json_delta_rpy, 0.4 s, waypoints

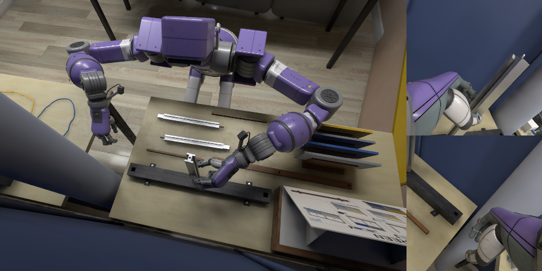R 483 -270 862, 0 0 -100, 99 16 0, 24, tips 15 27 124, 23 66 125, 6 67 125, -10 40 66. L 576 87 939, -2 -92 -38, -100 2 0, 19, tips 15 -31 123, 24 -65 125, 6 -65 125, -10 -38 58. Base. Camera 762 183 1657, -40 -13 -91, -22 97 -4

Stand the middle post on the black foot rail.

{"right": {"position": {"x": -0.3, "y": -0.1, "z": 0.3}, "thumb": {"thumb_x": -0.1, "thumb_y": 0.2, "thumb_z": -0.1}, "index": {"index_x": 0.0, "index_y": 0.8, "index_z": 0.0}, "middle": {"middle_x": 0.0, "middle_y": 0.4, "middle_z": 0.0}, "ring": {"ring_x": 0.0, "ring_y": -0.4, "ring_z": -0.8}}, "left": {"position": {"x": -1.8, "y": 0.4, "z": -1.3}, "rotation": {"roll": -0.4, "pitch": -0.4, "yaw": 3.8}, "grip": 0.04, "thumb": {"thumb_x": 1.6, "thumb_y": -17.2, "thumb_z": -5.9}, "index": {"index_x": -0.9, "index_y": 7.2, "index_z": -2.3}, "middle": {"middle_x": -0.6, "middle_y": 10.1, "middle_z": -4.1}, "ring": {"ring_x": 0.0, "ring_y": 0.1, "ring_z": 0.0}}}
